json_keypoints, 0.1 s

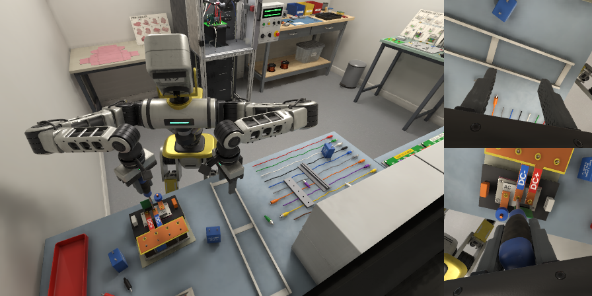R 369 -92 229, 0 0 -100, 80 -59 0, 29. L 371 179 239, 0 0 -100, -89 -46 0, 55. Base. Camera 797 152 807, -72 2 -69, 2 100 0
{"right": {"points": [368.8, -92.0, 348.7, 349.4, -77.6, 228.6, 388.8, -106.7, 228.8]}, "left": {"points": [370.7, 179.4, 358.8, 337.4, 162.2, 238.8, 403.9, 196.4, 238.7]}, "base": [0.0, 0.0, 0.000]}

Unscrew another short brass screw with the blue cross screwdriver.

{"right": {"points": [368.9, -91.9, 352.3, 362.5, -84.3, 232.3, 375.6, -100.0, 232.3]}, "left": {"points": [370.7, 179.4, 358.5, 337.4, 162.1, 238.5, 403.9, 196.3, 238.5]}, "base": [-0.1, -0.1, 0.000]}
